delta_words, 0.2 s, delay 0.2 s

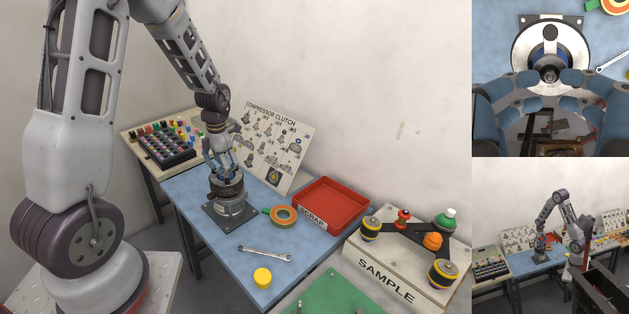R -78 501 667, 0 100 0, 65 0 -76, 20, tips 18 -18 131, 18 18 131, -18 18 131, -18 -18 131. Base. Camera 709, -3 56 83, 100 6 0

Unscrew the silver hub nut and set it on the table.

R left 5 away 15 cw 50 close 5t501503500i500496500m500496500r500503500 B500500500
